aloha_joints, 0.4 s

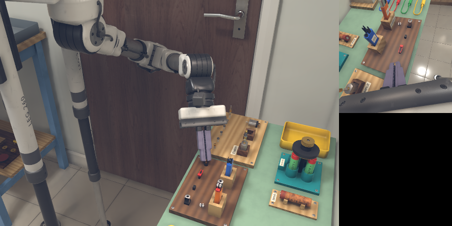R joints -75 58 94 140 108 72 10, 588 -135 32, 21 -61 -77, -95 -32 0, 2. Torso joints 615. Camera 633 -784 606, -17 81 -57, 98 20 0
[-1.310, 1.011, 1.639, 2.449, 1.881, 1.262, 0.172, 0.02, 0.615]

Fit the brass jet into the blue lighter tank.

[-1.295, 1.023, 1.606, 2.456, 1.859, 1.274, 0.155, 0.00, 0.615]
